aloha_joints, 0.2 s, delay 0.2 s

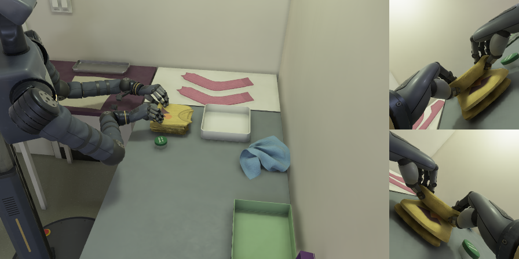R joints 37 -7 -92 72 -51 -93 97, 525 114 73, 79 -15 -60, 60 -5 80, 3, tips 15 37 126, 22 55 127, 3 55 127, -13 48 122, -27 49 109. L joints 10 28 -8 77 123 -50 -99, 576 205 73, 53 -60 -60, -35 49 -80, 3, tips 16 -37 125, 22 -55 127, 4 -54 128, -13 -48 122, -28 -49 110. Torso joints 737. Base. Camera 153 -1204 1042, 30 74 -60, 93 -37 1
[0.172, 0.483, -0.132, 1.348, 2.143, -0.875, -1.730, 0.03, 0.016, -0.037, 0.125, 0.022, -0.055, 0.127, 0.004, -0.054, 0.128, -0.013, -0.048, 0.122, -0.028, -0.049, 0.110, 0.649, -0.118, -1.606, 1.253, -0.897, -1.624, 1.701, 0.03, 0.015, 0.037, 0.126, 0.022, 0.055, 0.127, 0.003, 0.055, 0.127, -0.013, 0.048, 0.122, -0.027, 0.049, 0.109, 0.737, 0.000, 0.000, 0.000]

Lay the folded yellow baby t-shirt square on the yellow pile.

[0.134, 0.448, -0.072, 1.320, 2.195, -0.946, -1.841, 0.00, 0.017, -0.057, 0.119, 0.021, -0.044, 0.123, 0.005, -0.045, 0.123, -0.013, -0.047, 0.122, -0.027, -0.049, 0.110, 0.601, -0.151, -1.613, 1.185, -0.999, -1.635, 1.711, 0.00, 0.016, 0.056, 0.119, 0.020, 0.044, 0.123, 0.004, 0.048, 0.123, -0.013, 0.047, 0.122, -0.027, 0.050, 0.109, 0.738, 0.000, 0.000, 0.000]
